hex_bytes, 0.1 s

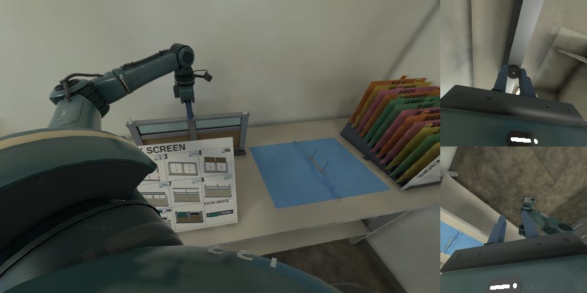R 442 278 -140, 0 100 0, -42 0 -91, 34. L -122 330 564, -1 100 0, 19 0 -98, 23. Base. Head 41 42. Camera 568, 0 67 74, 100 0 0

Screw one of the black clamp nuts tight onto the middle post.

800800800800800800B07800800800800800800E08800800800800800
